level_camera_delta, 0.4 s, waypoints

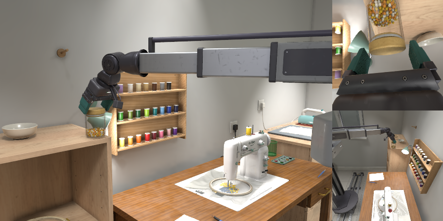R -248 136 979, -47 81 34, -59 0 -80, 86. Base. Camera 602, 0 15 99, 100 0 0

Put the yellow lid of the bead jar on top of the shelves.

R500500500501499499460 B500500500
